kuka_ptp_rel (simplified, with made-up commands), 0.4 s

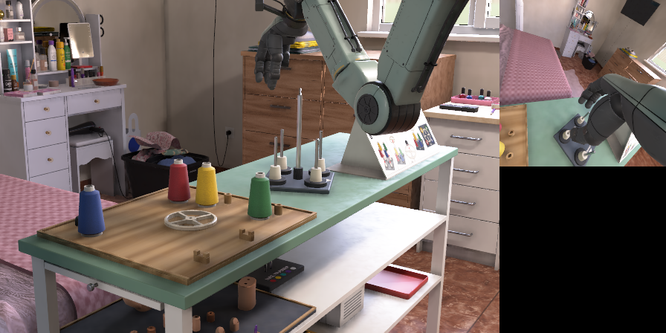R joints 23 18 120 -7 -97 19, 600 -221 285, 15 5 -99, 73 -68 7, 58, tips 19 18 148, 31 95 150, 8 95 150, -13 49 79. Torso joints 752. Base. Camera -245 1083 464, 55 -80 -25, -82 -57 1

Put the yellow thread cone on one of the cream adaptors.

PTP_REL {A1 -13.46, A2 -3.06, A3 -4.05, A4 -11.74, A5 1.47, A6 9.94}
GRIP(58.5)
